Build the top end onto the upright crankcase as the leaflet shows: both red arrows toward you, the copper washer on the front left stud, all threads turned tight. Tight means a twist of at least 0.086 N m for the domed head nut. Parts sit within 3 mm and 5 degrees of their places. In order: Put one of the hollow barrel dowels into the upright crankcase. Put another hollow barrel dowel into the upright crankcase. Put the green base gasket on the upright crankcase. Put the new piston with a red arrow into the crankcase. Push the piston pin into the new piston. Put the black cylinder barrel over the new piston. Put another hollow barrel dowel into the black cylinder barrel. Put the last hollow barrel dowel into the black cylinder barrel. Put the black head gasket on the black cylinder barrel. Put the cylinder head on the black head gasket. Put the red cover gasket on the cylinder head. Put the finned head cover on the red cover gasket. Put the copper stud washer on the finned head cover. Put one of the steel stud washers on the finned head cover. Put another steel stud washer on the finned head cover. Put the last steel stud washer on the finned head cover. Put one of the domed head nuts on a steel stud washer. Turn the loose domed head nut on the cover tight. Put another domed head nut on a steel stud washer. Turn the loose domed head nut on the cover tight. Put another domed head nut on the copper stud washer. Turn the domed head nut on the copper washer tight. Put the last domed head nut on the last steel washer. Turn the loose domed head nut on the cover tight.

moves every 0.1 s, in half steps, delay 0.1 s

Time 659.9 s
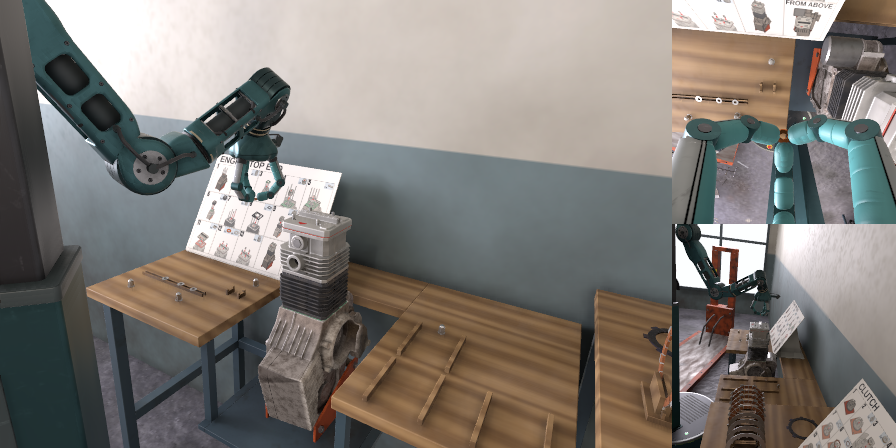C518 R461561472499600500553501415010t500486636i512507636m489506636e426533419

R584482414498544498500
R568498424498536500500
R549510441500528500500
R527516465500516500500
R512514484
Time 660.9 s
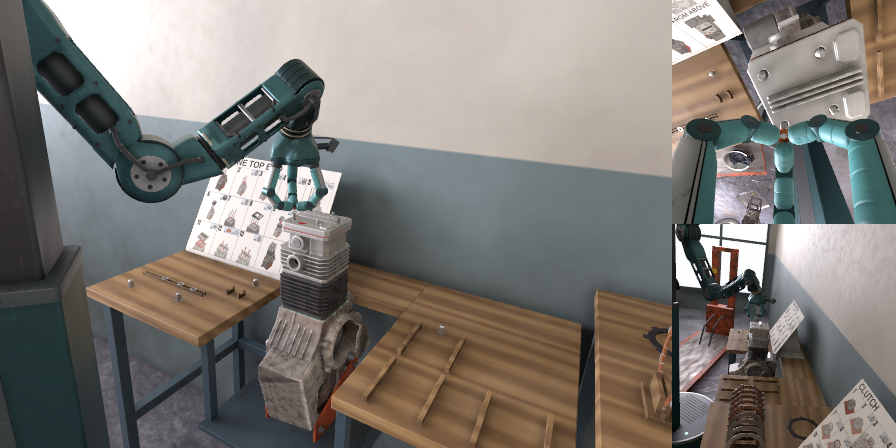C518 R482559450500600500517500401010t500486636i512507636m489506636e432532409

R498508498500498500500
R498516498504498498500
R498518498508498496500
R498516498510500494500
R498512500510500494500
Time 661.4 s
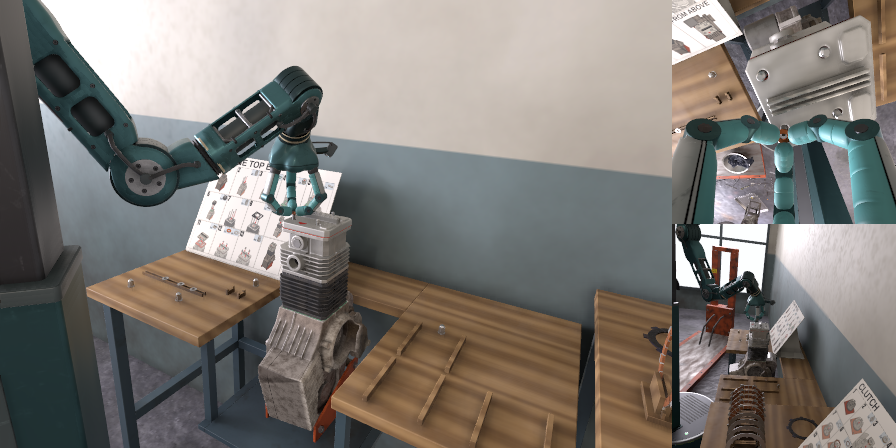C518 R482562450501600503518502402010t500486636i512507636m489506636e430534407

R498508500508500496500
Ri499498499m500499500
hold
hold
Ri499499500
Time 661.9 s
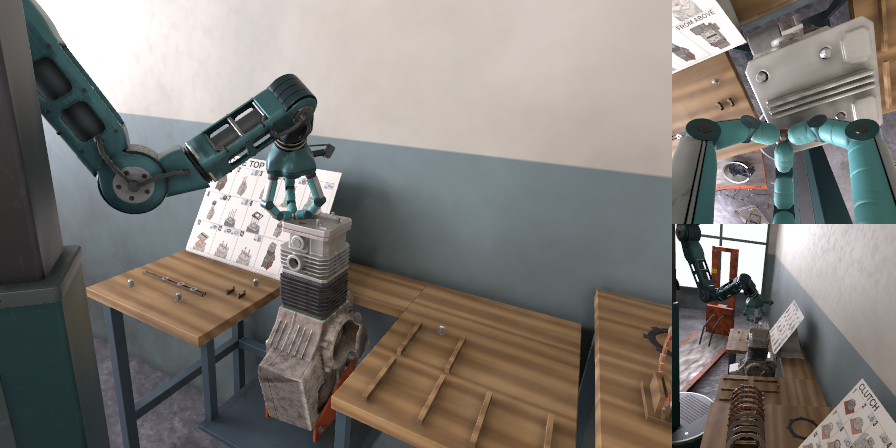C518 R482563450504600508518507402010t500486636i512507636m489506636e428536405

Rt500499500i499500500
Ri501501500m499501500
Rt500498500i502501500m498501500
Rt500497500i503502500m497502500
Rm497502500
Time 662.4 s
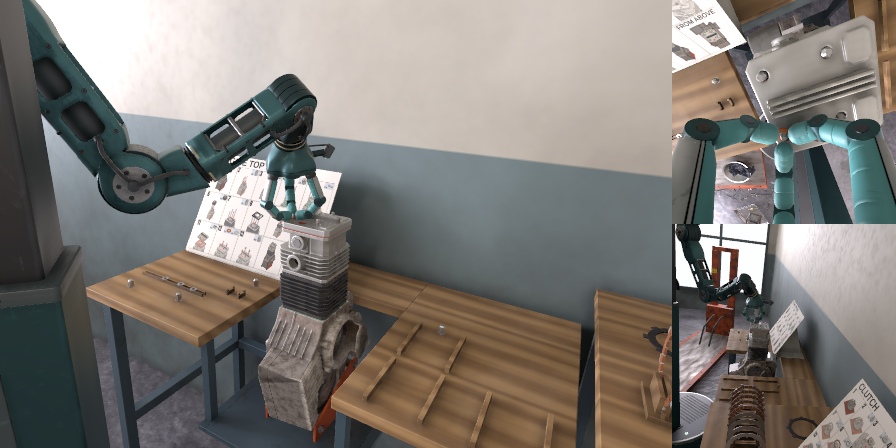C518 R482563450504600508518507402012t500485636i513507637m488507636e428536405

hold
Rt500499500m498501500
R500498500
R500492500
R500478500
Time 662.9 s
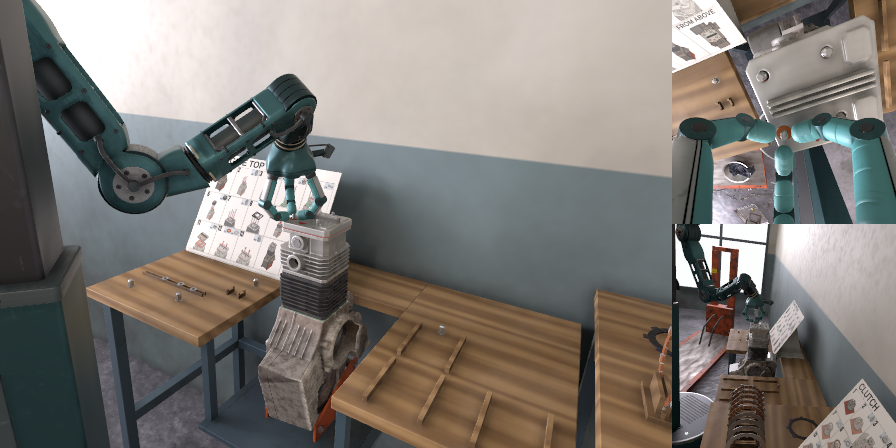C518 R482563450504600508518507402018t500482636i515509637m485509636e428536405

R500464500
R500456500
R500460500
R500474500
R500488500
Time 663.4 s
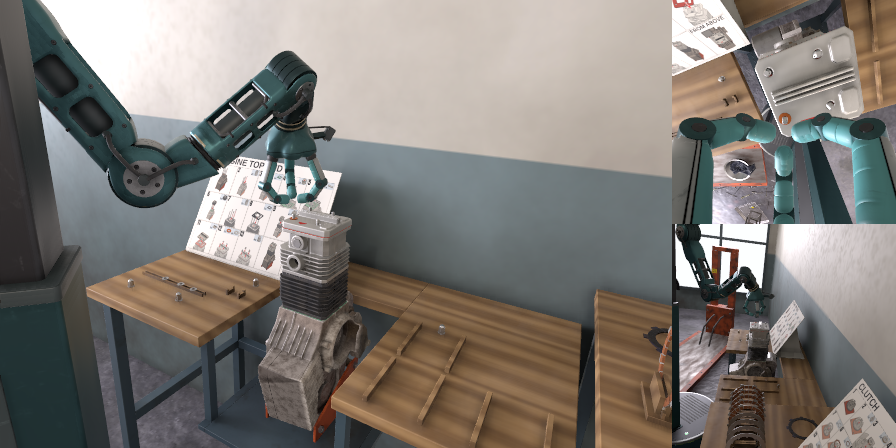C518 R482554450505600508518507402019t500482636i515509637m485509636e431534407

hold
hold
hold
R490504510500494500500t500496500i503502499m497502500
R479508524498488500500
R459518543498476500500i503502500
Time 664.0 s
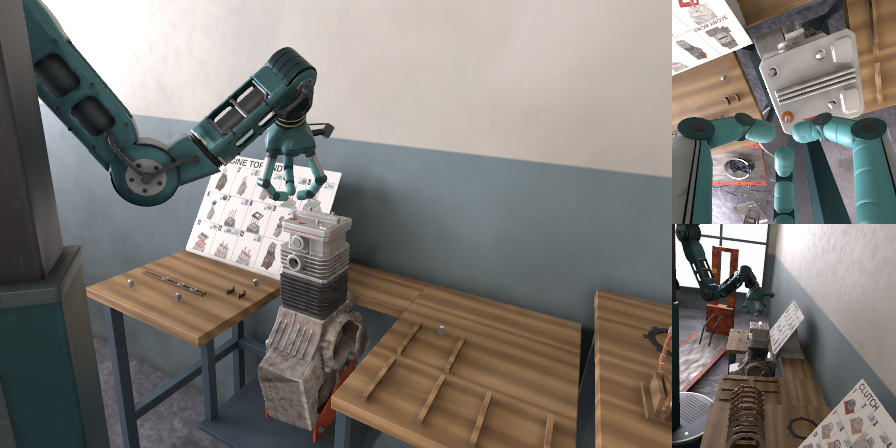C518 R481554451504600508521507402022t500480636i516509636m483510636e432533407

R443526559498468502500
R426538570498460502500
R416546574498454500500
R410554570498452500500
R409558564498454500500
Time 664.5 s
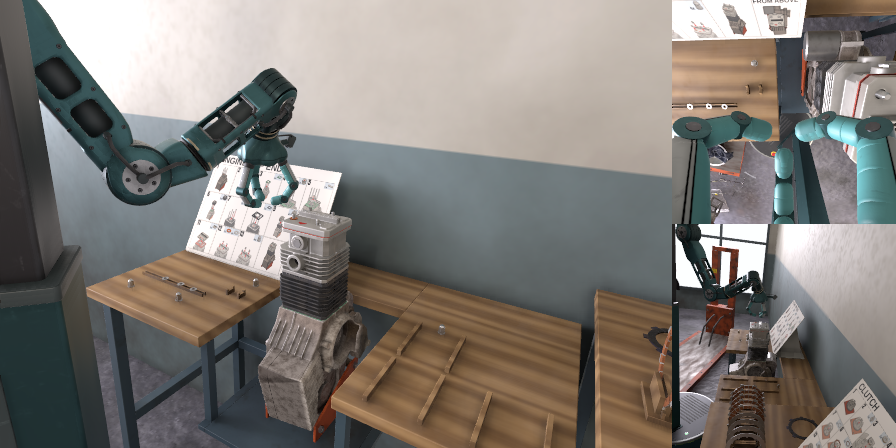C518 R463563467501600506552505415026t500478636i518511636m482511636e425535413

R405564556498454502500
R403566552498454500500
R403568546498454500500
R403568540498454500500
R401568534498454500500
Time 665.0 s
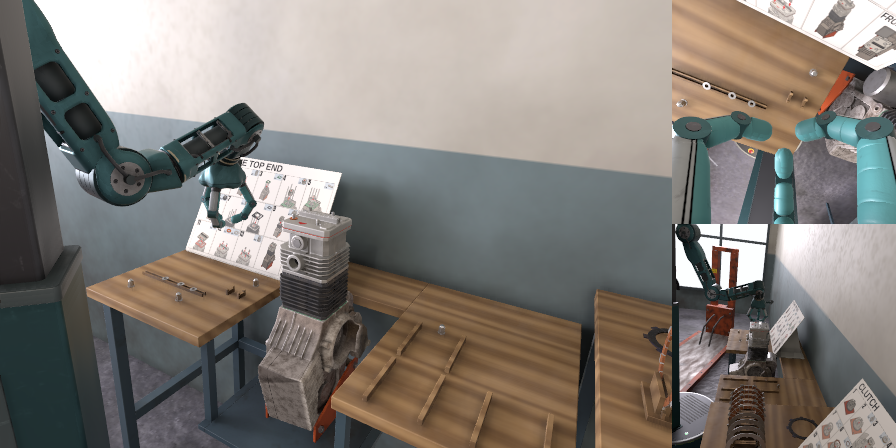C518 R438580481499600503582502443026t500478636i518511636m482511636e414538419

R399570528498454500500
R398574522498454500500
R400574518498454500500
R408568512500456500500
R420558508500462498500
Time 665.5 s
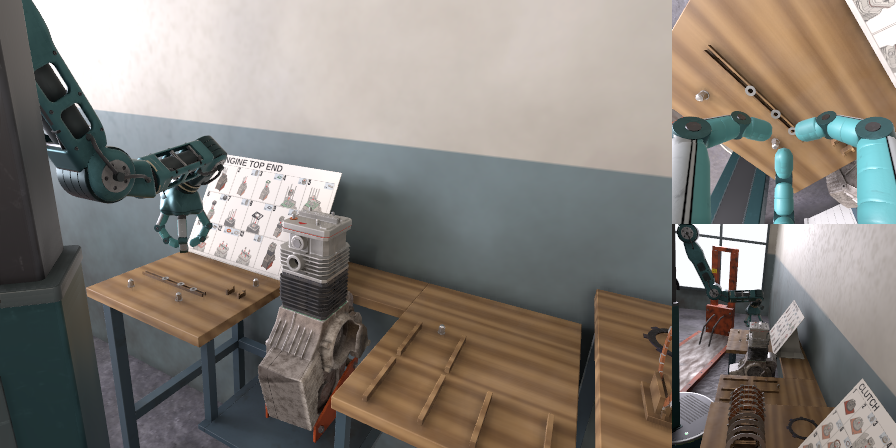C518 R412599487499600500598501482026t500478636i518511636m482511636e405538423

R440544501500472498500
R462526501500482500500
R482512498
hold
hold
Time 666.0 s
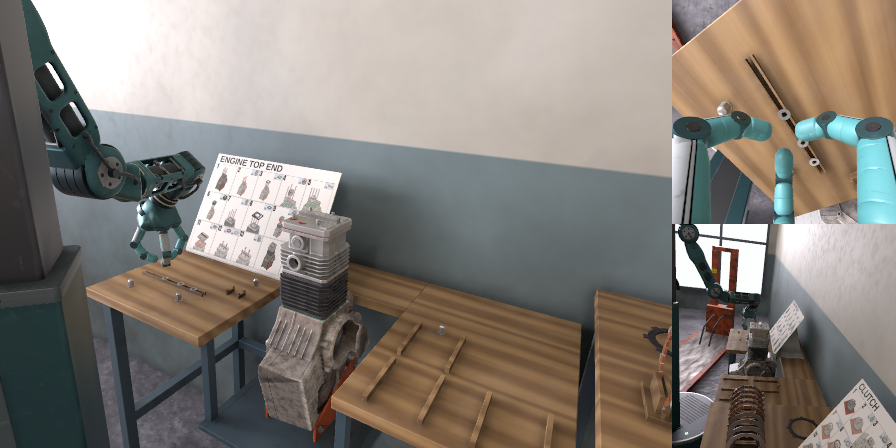C518 R401607488500600500600500500026t500478636i518511636m482511636e400538425

R502500500
hold
R500508502
R500520502
R502532502
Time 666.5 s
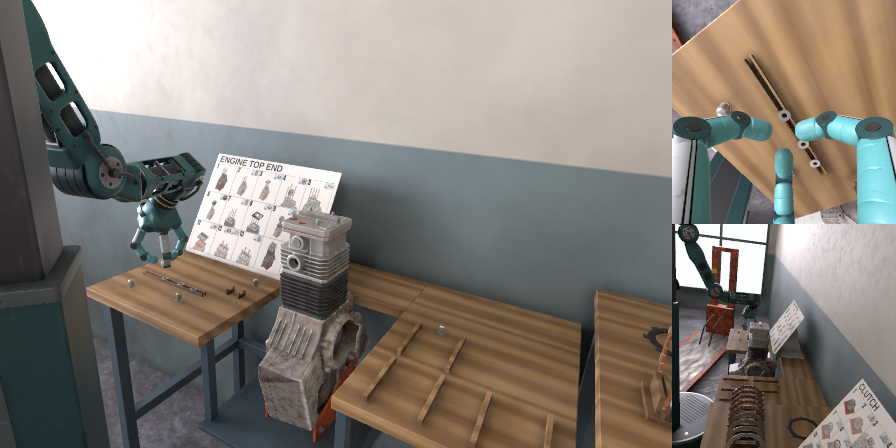C518 R401608488500600500600500500026t500478636i518511636m482511636e400538425

R502540502
R502538502
R500532500
R500522500
R500514500
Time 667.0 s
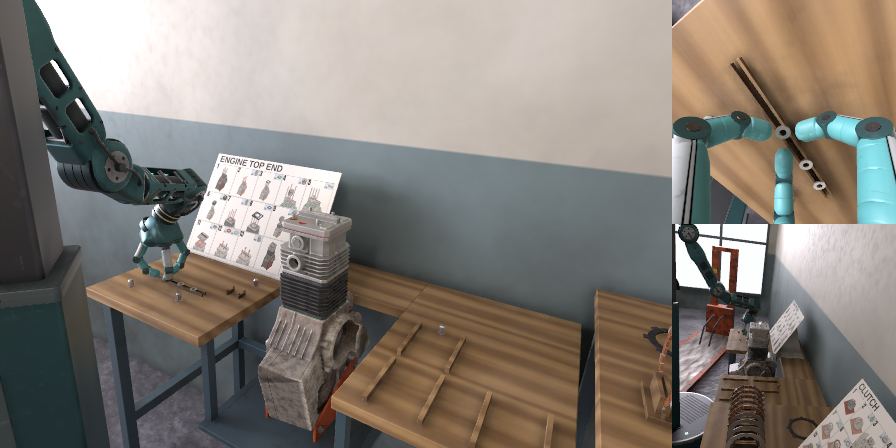C518 R401618488500600500600500500026t500478636i518511636m482511636e401536429

R500506500
hold
hold
Rt500505500i496498500m504498500
hold
Ri496498500
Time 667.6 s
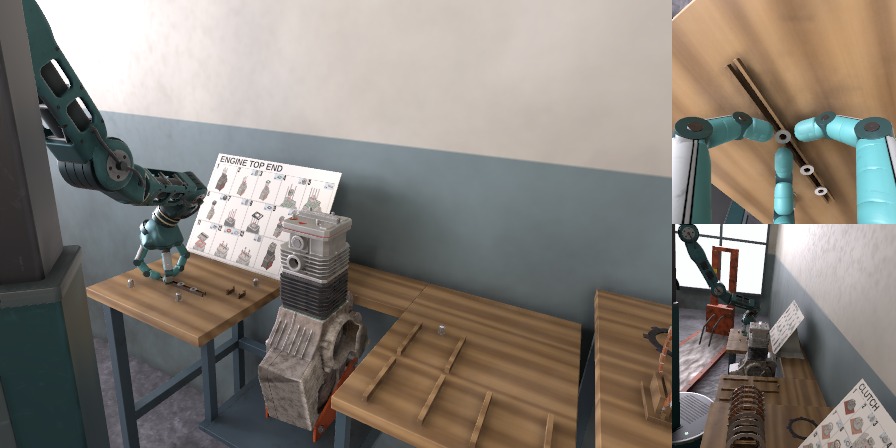C518 R401619488500600500600500500022t500481636i517510637m483510636e401536429

Rt500503501i496497500m504498501
Rt500503501i496498500m504498501
Rt500504500i496497500m504498500
Rt500504500i496497500m504498500
Rt500504500i496497500m504498500
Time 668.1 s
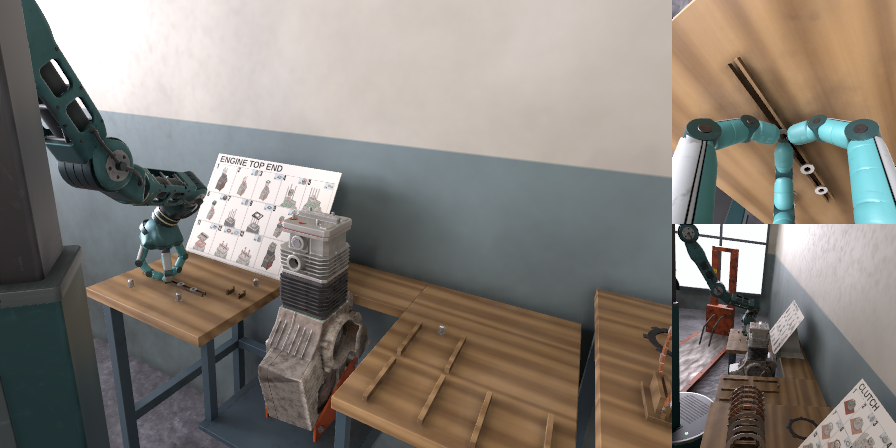C518 R401618488500600500600500500010t500486636i511507637m488507636e401536429

Rt500500499i498499498m502499499
hold
hold
hold
R500500502
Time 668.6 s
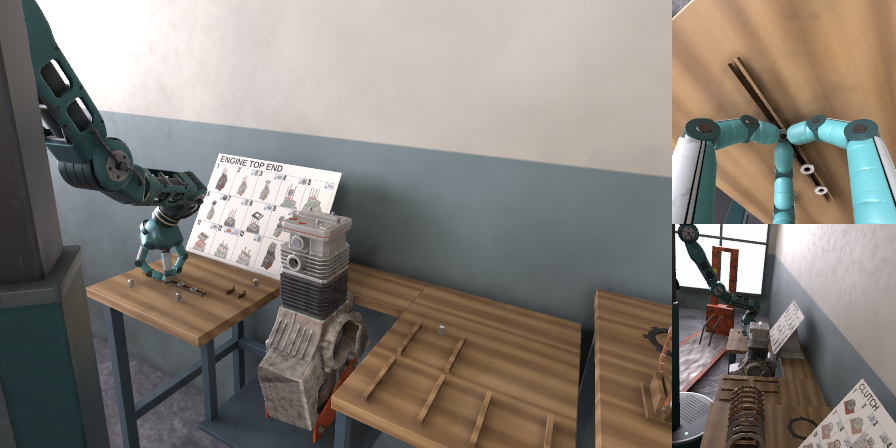C518 R401618488500600500600500500010t500486636i511506637m489507636e401536429

R500498502
R500490502
R500478500
R500466500
R500458500
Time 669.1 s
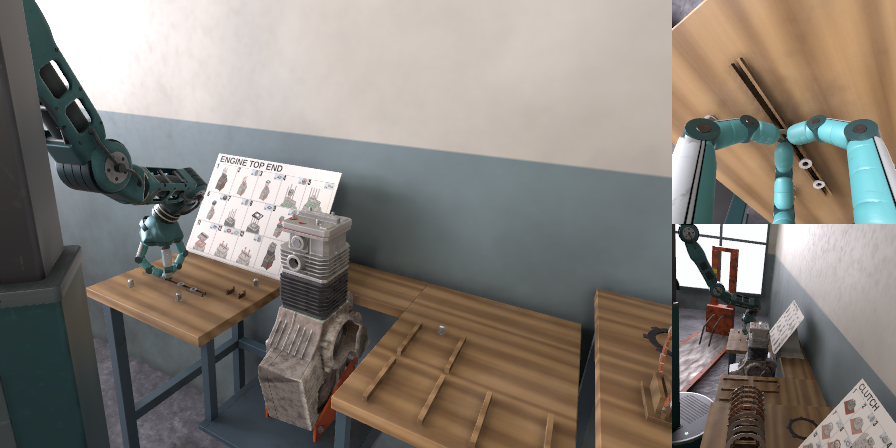C518 R401615488500600500600500500010t500486636i511506637m489507636e401536428

R500458500
R500468498
R500480500
hold
hold
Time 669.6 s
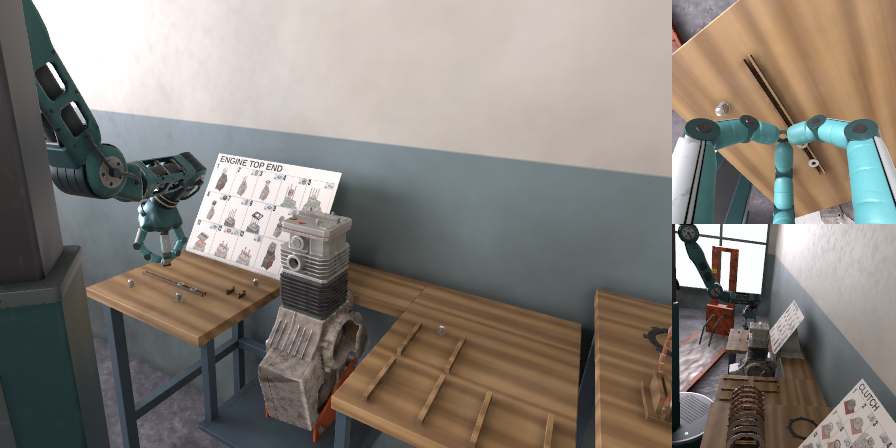C518 R401607488500600500600500500010t500486636i511506637m489507636e400538426

R500500500498498500500
hold
R500498500500500500500
hold
R500500500
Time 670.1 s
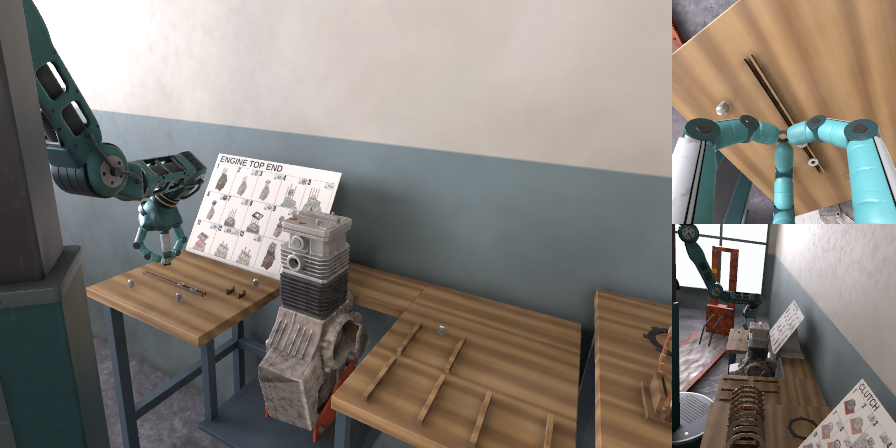C518 R401607488500600500600500500010t500486636i511506637m489507636e400538426

R504496502500504500500
R514488506500510500500
R534474507500522500500t500501500
R556460511500538500500
R574446510500550500500
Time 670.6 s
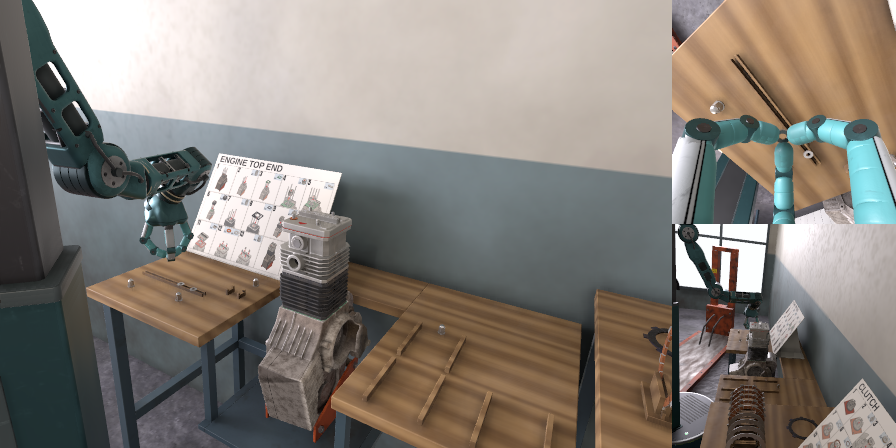C518 R406603489500600500599500489010t500486636i511506636m489507636e401538426

R588436508500558500500
R598432504500562500500
R602430500500562498500
R604432494500562498500
R604434486498564500500
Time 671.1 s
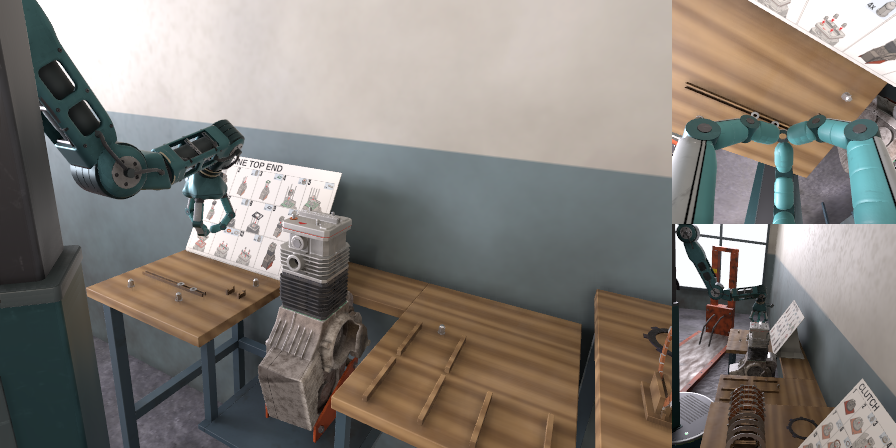C518 R430586491500600500580500440010t500486637i511506636m489507636e409537424

R606436480500564500500
R605436474500562498500
R605438466498560498500
R603440462498560500500
R601446454500560500500
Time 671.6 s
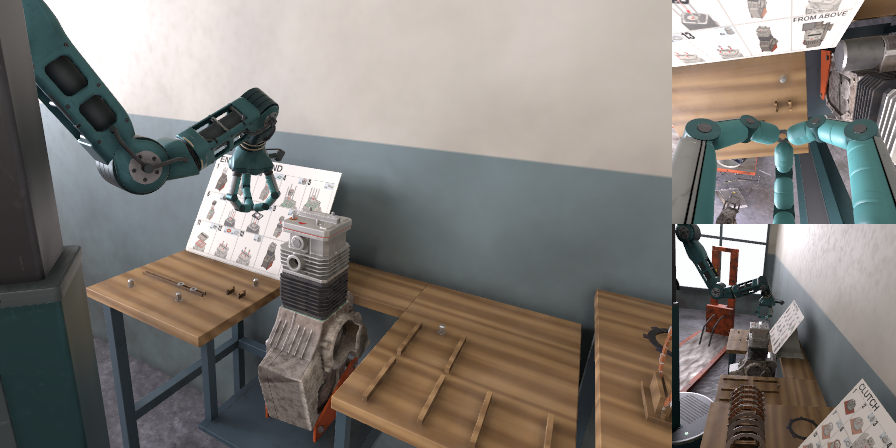C518 R458570484499600499535500406010t500486637i511506636m489507636e420534423

R601450446500560498500
R597456440500560498500
R593464436500558498500
R579478440500550500500
R559490451498538500500
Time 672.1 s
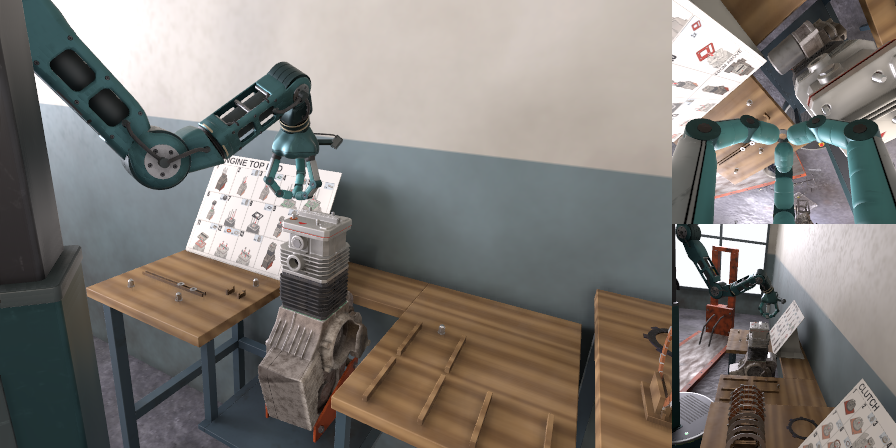C518 R483558469500600501482500402010t500486637i511506636m489507636e430530419

R535502467498524498500
R518508484500514498500
R506508494
hold
hold
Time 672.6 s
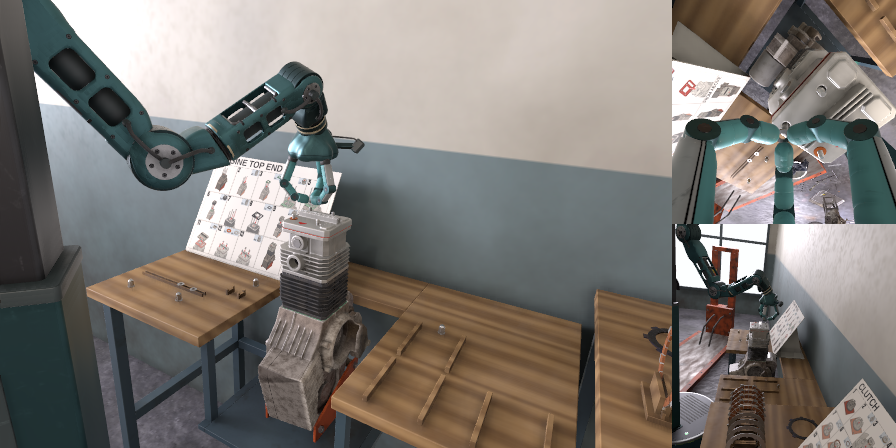C518 R490559463499600500466500406010t500486637i511506636m489507636e433530416

hold
R498502500
R498506498
R498510498498500498500
R498514496
R496516498
R498514498
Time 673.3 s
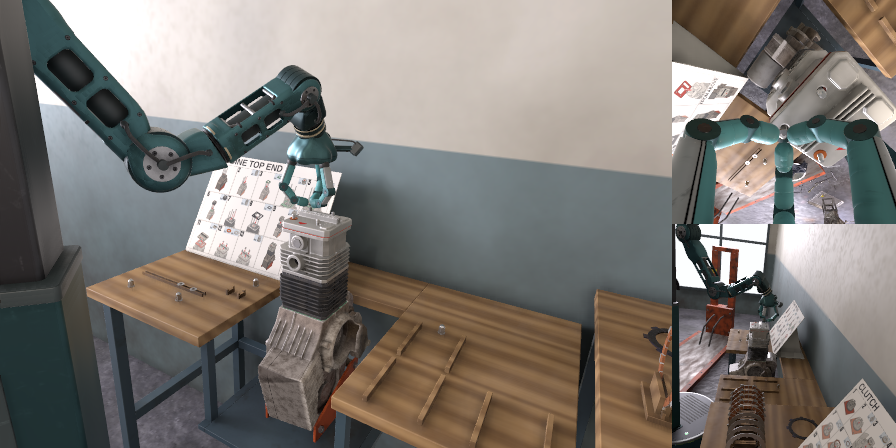C518 R490561463501600499466500406010t500486637i511506636m489507636e432530415

R500510500
R500508500
hold
R500502500
hold
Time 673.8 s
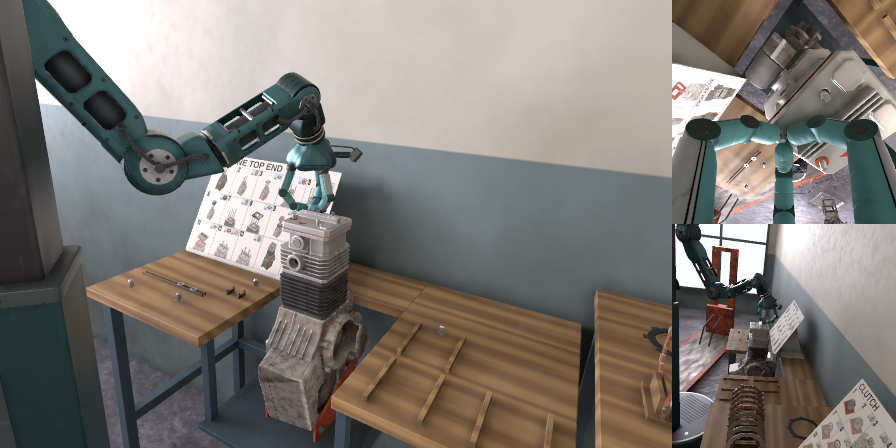C518 R490563462500600499466500406010t500486637i511506636m489507636e431531415

hold
Ri499499499m501499499
Ri500499500m500499500
Rt500499500i501500500m499500500
Rt500498500i501501500m499501500
Rt500497500i502501500m498501500
Rt500497500i504502500m496502500
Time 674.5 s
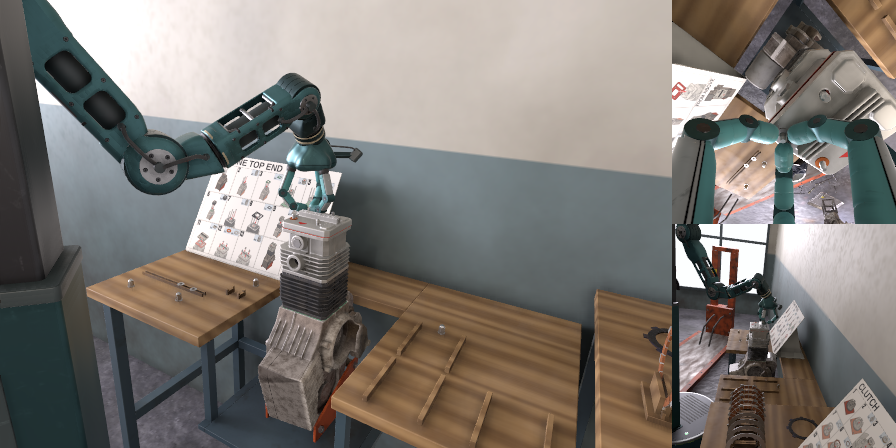C518 R490564462501600499466500406012t500484637i512507637m488507636e431531415

hold
hold
hold
R500494500
R500486500
R500472500
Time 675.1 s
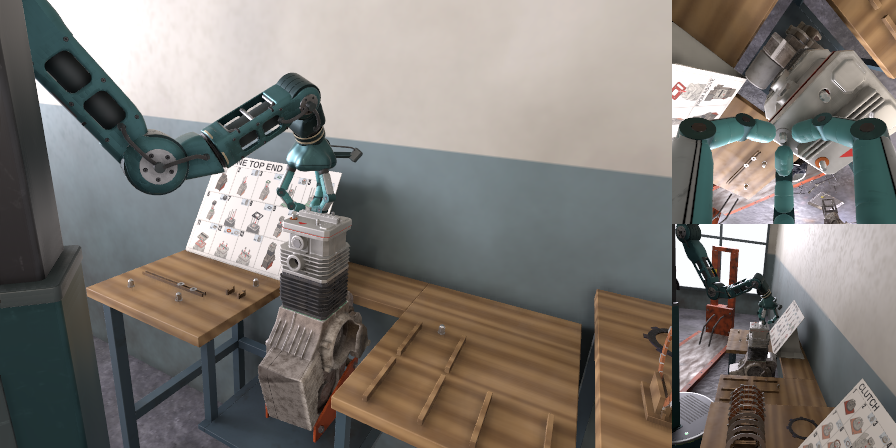C518 R490563462500600499466500406019t500482637i515509637m484509637e431531415

R500458500
R500456500
R500466500
R498482500
hold
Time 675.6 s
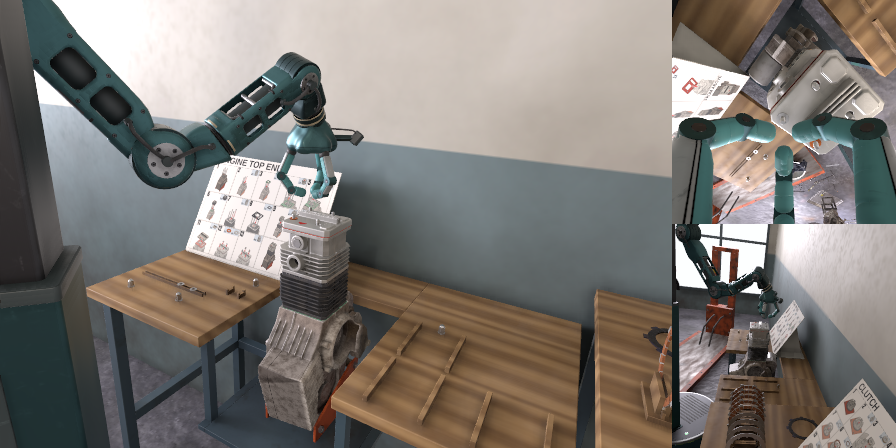C518 R490554462501600500466500406019t500482637i515509637m484509637e434529416

R500498500
hold
R498500502t500498500i502501500m498501500
R488504508500496500500t500497500i503502500m497502500
R472510519500490500500t500497500
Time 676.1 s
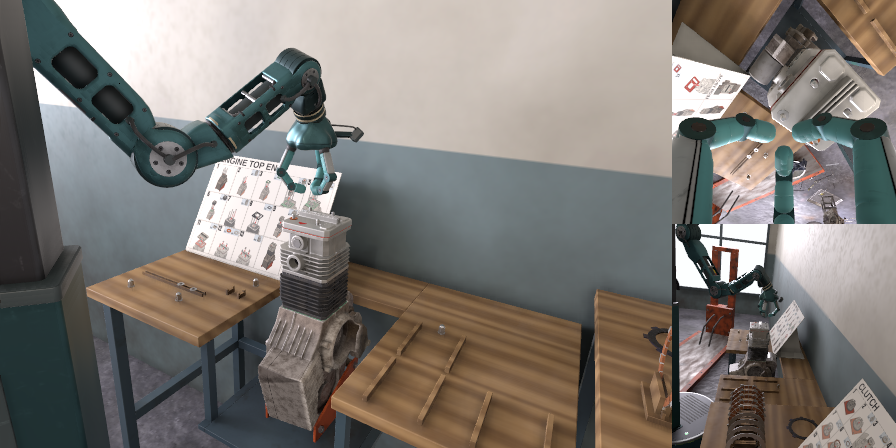C518 R490554462500600499466500406020t500482636i516509637m484509637e434529417

R447520533500482500500
R425532544500476500500
R409548548500470500500
R399558548500468500500
R395566544500466502500
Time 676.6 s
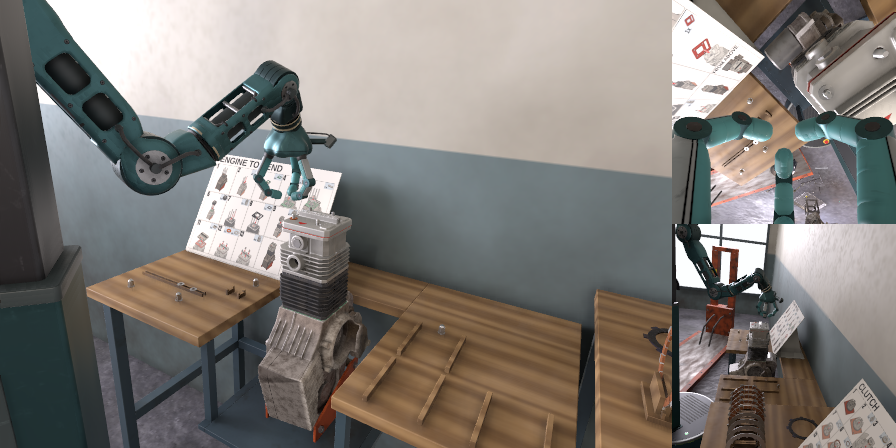C518 R475560471501600499483500401026t500479637i518511637m481511637e426533418

R395568538500466502500
R395572530500466502500
R395572524502466500500
R394574518502466500500
R392576512500466502500
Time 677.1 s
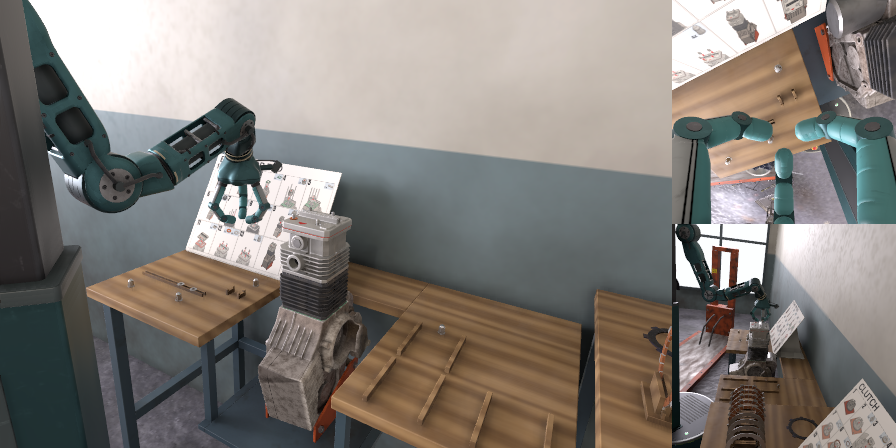C518 R447578481501600499514499401026t500479637i518511637m481511637e410540415

R396578506500468502500
R400580502502468502500
R412578498502470500500
R426572494500476500500
R448556493500484500500
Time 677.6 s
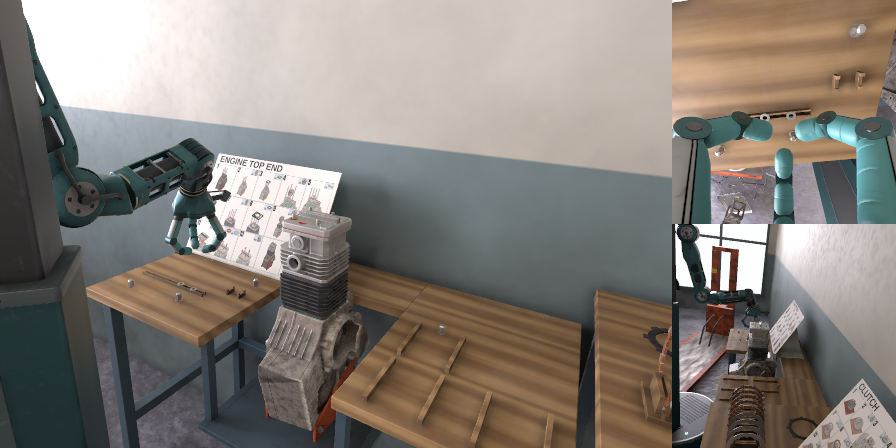C518 R421599482501600499542499409026t500479637i518511637m481511637e398544407

R468538493500490502500
R486518498502494502500
hold
R500500500
hold
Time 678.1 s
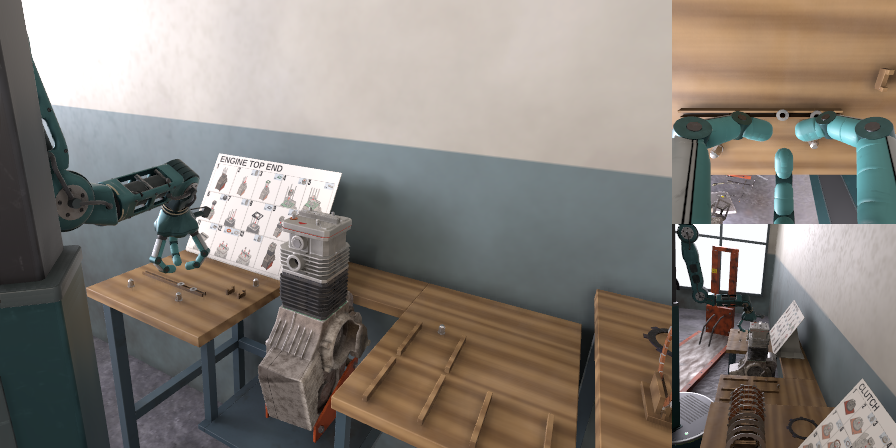C518 R413608481500600500550500414026t500479637i518511637m481511637e396545405

hold
R500508500
R498518502
R498530502
R500536502
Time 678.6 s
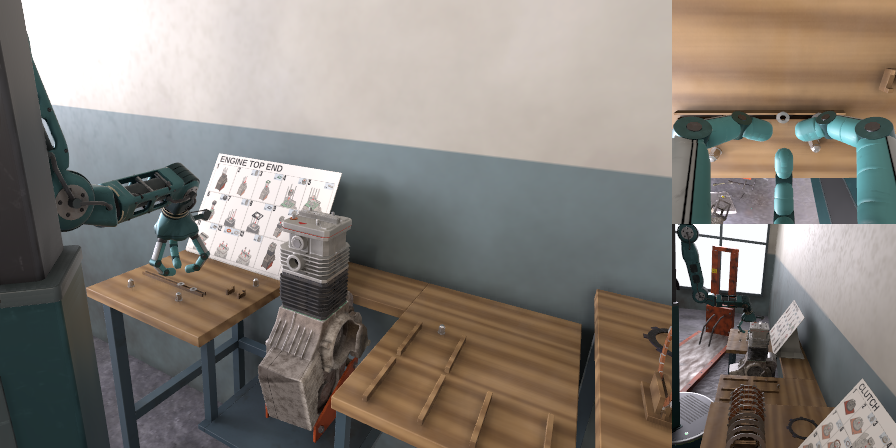C518 R413610481500600500550500413026t500479637i518511637m481511637e396545405

R500536500
R500532500500502500500
R500522500
R500514500
hold
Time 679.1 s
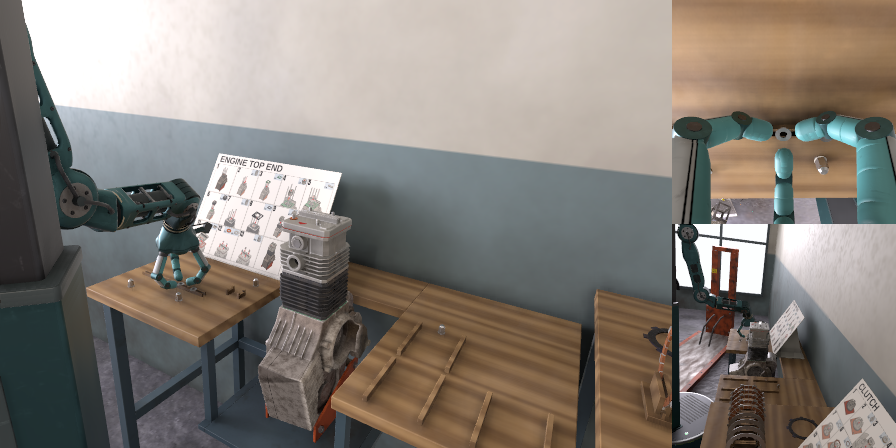C518 R413618481500600500549500413026t500479637i518511637m481511637e397544407

hold
hold
Rt500506500i496498500m504497500
hold
Ri496498500m505497500
Rt500504500i496498500m505497500
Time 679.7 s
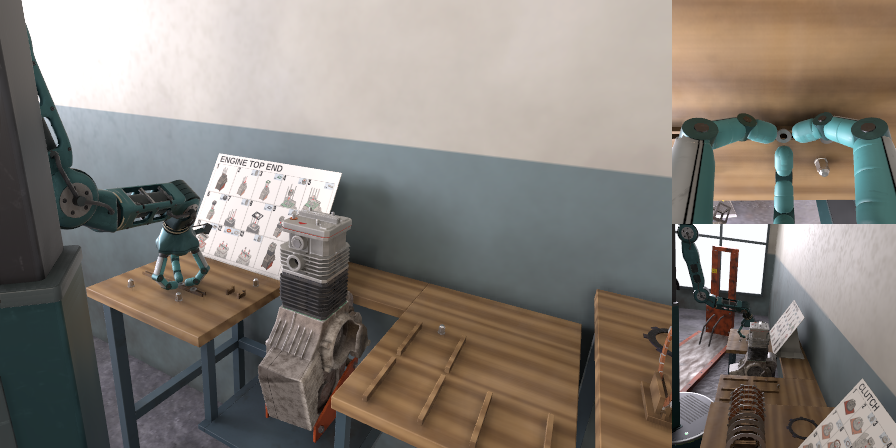C518 R413618481500600500549500413018t500484636i515509636m485509637e397544407

Ri496498500m505497500
Rt500504500i496498500m505497500
Rt500504500i496498500m505497499
Rt500500499i498499499m502499498
Ri498499498
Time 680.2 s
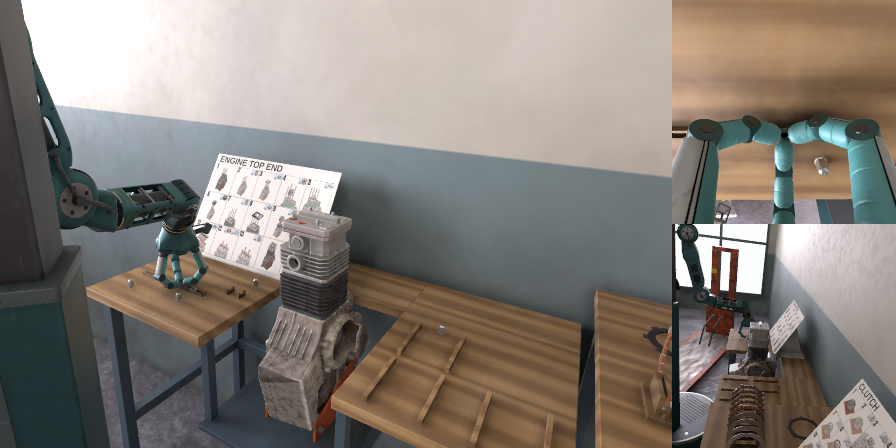C518 R413618481500600500549500413010t500487637i512507637m489506638e397544407

Rt500500498
R500500500
R500496500
R500488500
R500478502
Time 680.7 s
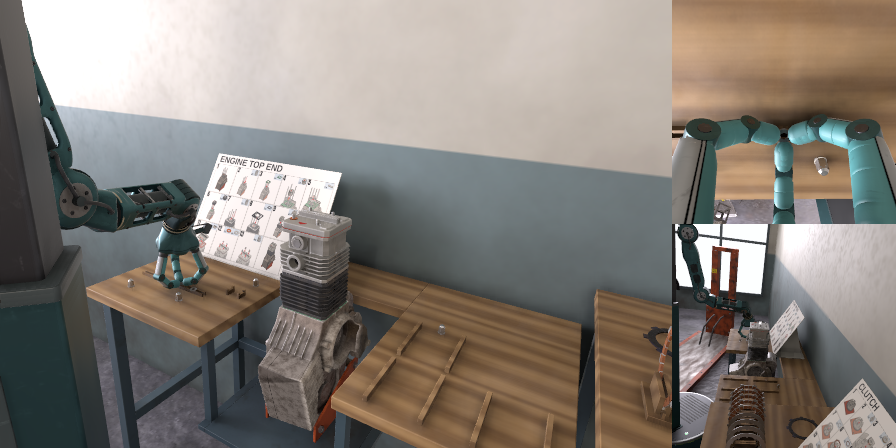C518 R413618481500600500549500413010t500486636i512507636m489506637e397544407

R500468502
R500458502
R500456500
R500466500
R500480498
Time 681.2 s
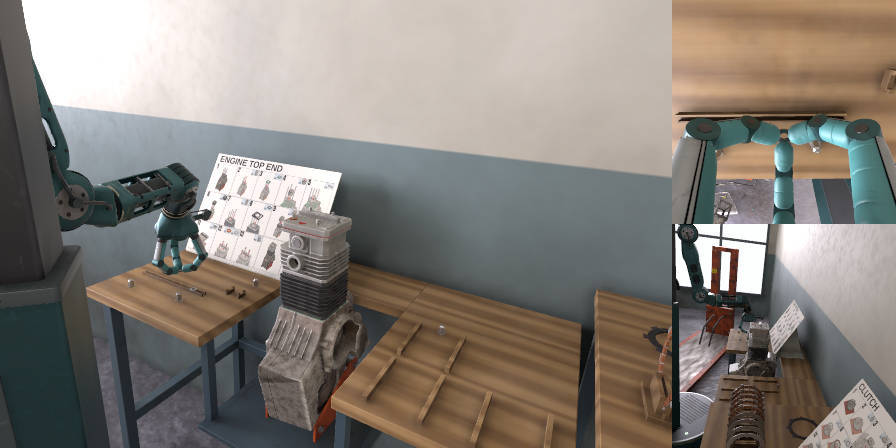C518 R413609481500600500549500413010t500486636i512507636m489506637e396545405

hold
R500498500
hold
hold
R510490502500504500500
R524474505500508500500
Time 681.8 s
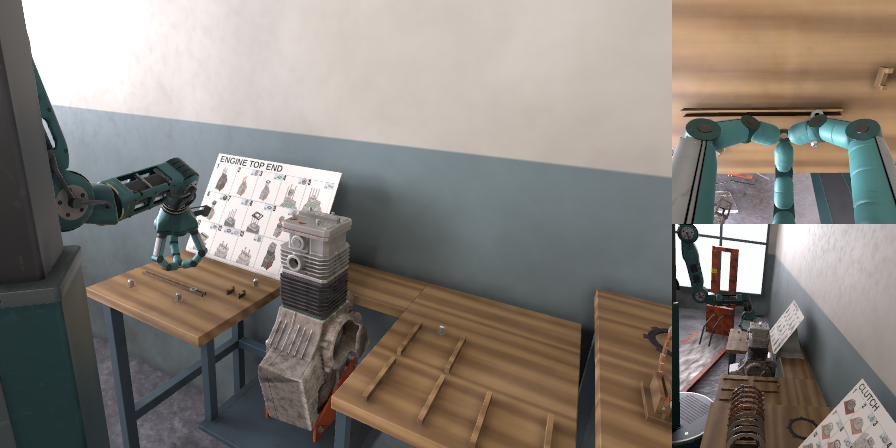C518 R413607481500600499549500413010t500486636i512507636m489506637e396545405

R546452509500516500500
R564436509500524500500
R580422506500530500500
R590414504500532500500
R596410500498534500500
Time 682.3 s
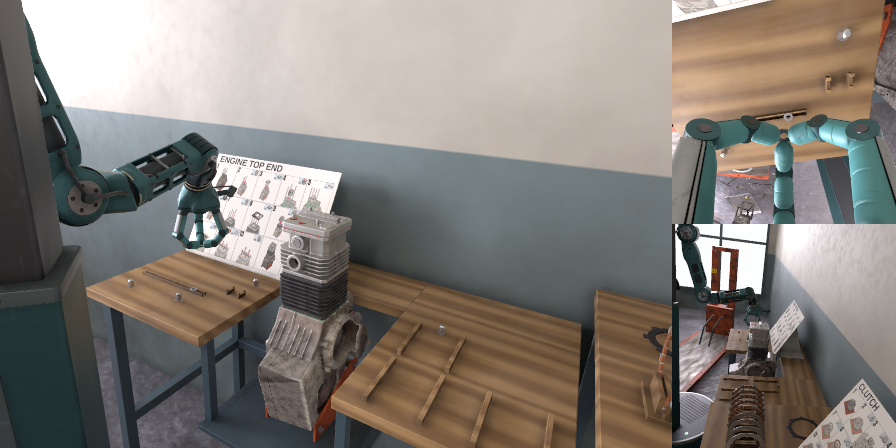C518 R428592483500600500532500405010t500486636i512507636m489506637e400544409

R598412494498536498500
R598416488500536498500
R600418482500536500500
R601420476498536500500
R601422472498536500500
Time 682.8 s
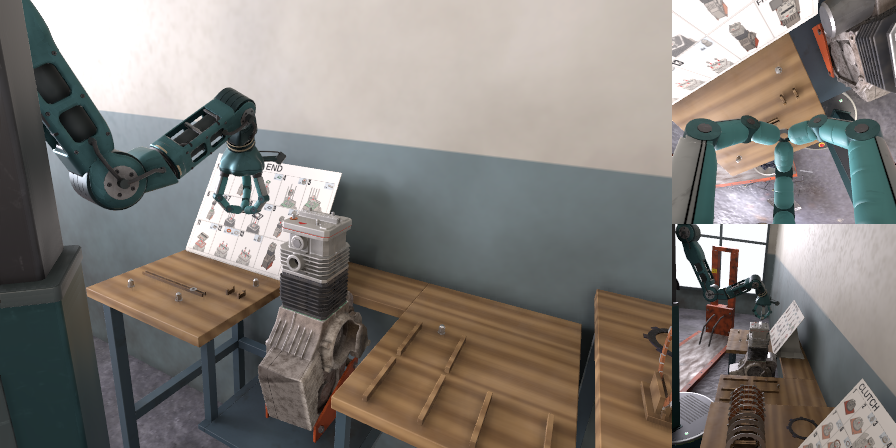C518 R454569480499600500500500400010t500486636i512507636m489506637e412539417

R603428466500536498500
R603434460500536498500
R603446452500538500500
R603462446498538500500t500501500
R603486438498538498500
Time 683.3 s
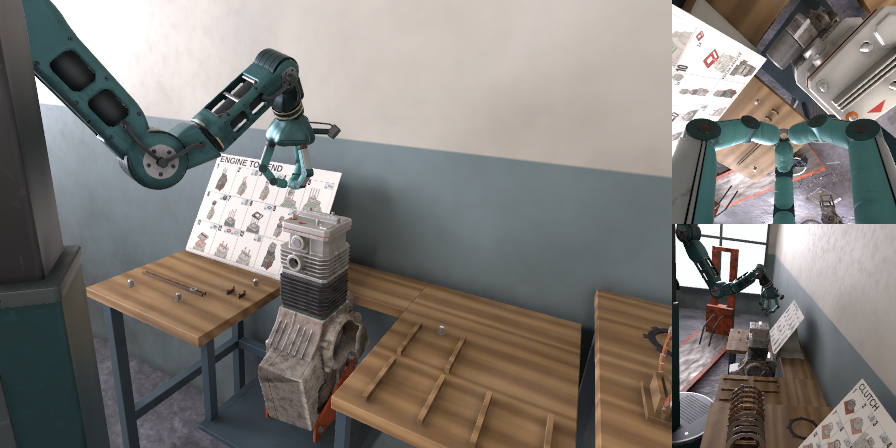C518 R481552470499600500466500406010t500486636i512507636m489506637e429531420

R595510438500534498500m501499500
R573528446500528498500m501499499
R553534459500522498500m501499499
R527530477500512498500m501499499
R510520490m501499499
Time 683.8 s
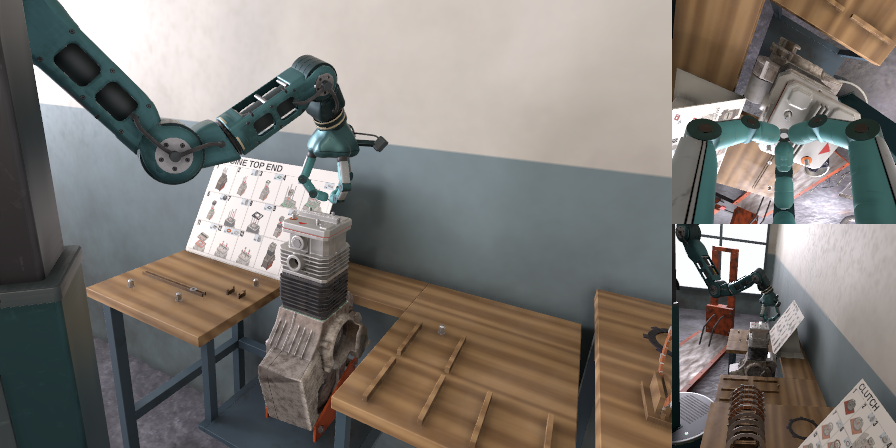C518 R501557456500600500443500418010t500486636i512507636m489506637e438527415

R502508498m501499499
R500502500m501499499
R500500500500500500500
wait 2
R498502502
R498508502
